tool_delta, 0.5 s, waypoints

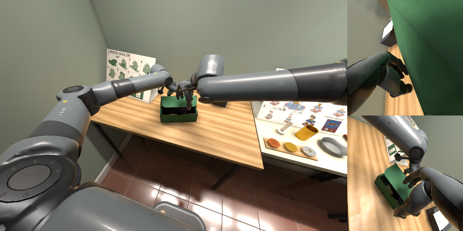R 51 354 420, -1 100 0, -41 0 91, 70, tips 17 4 124, 28 91 125, 6 90 125, -13 40 65. L -1 482 613, -15 95 28, -98 -11 -17, 25, tips 16 -26 124, 25 -68 124, 6 -67 124, -13 -40 67. Head 18 47. Camera 1353, 0 73 68, 100 0 0

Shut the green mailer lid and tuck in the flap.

R490572511494497505506t500496499i500501500m500503500r500500502 L500500500500500500499t500500500i500500500m500500500r500500499
